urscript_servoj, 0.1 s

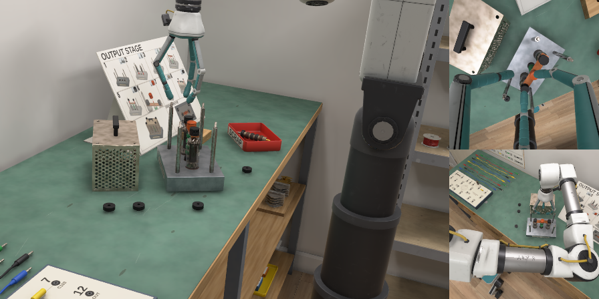R joints 58 57 -63 102 -107 93 9, 477 -256 212, 0 0 -100, -85 -52 0, 41, tips 0 -27 199, 23 13 199, -23 14 199. Torso joints 540. Base. Camera 8 906 560, 27 -89 -36, -94 -32 9
servoj([1.0131, 0.9877, -1.1026, 1.7727, -1.8679, 1.6191, 0.1558])
rq_move(195)
set_thumb([0.000, -0.027, 0.199])
set_index([0.023, 0.013, 0.199])
set_middle([-0.023, 0.014, 0.199])
set_torso([0.540])
set_base([0.000, 0.000, 0.0000])

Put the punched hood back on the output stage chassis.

servoj([1.0787, 0.8323, -1.1136, 1.6023, -1.8993, 1.6595, 0.1288])
set_thumb([0.000, -0.028, 0.199])
set_index([0.024, 0.014, 0.199])
set_middle([-0.023, 0.013, 0.199])
set_base([0.000, 0.000, -0.0003])
